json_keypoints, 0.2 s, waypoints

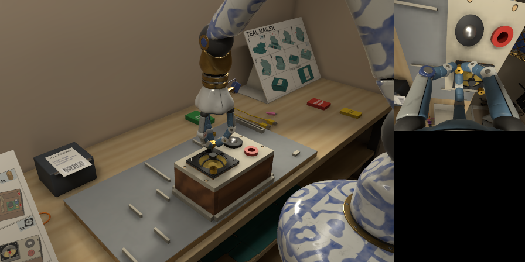R 477 13 145, 0 1 -100, -93 37 0, 12, tips 0 -14 146, 11 6 146, -13 8 146. Base. Camera -30 545 584, 64 -60 -49, -68 -73 0
{"arm": {"points": [477.2, 12.5, 265.0, 492.2, 7.5, 144.9, 462.5, 19.2, 145.0], "thumb": [0.0, -14.0, 145.6], "index": [10.8, 6.4, 146.2], "middle": [-13.4, 7.7, 145.8]}, "base": [0.0, 0.0, 0.000]}

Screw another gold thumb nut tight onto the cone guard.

{"arm": {"points": [476.7, 12.3, 261.6, 486.1, 9.5, 141.6, 467.5, 16.8, 141.7], "thumb": [0.0, -6.2, 142.1], "index": [-1.0, 1.9, 140.2], "middle": [-2.9, 1.7, 140.2]}, "base": [0.0, -0.1, 0.000]}
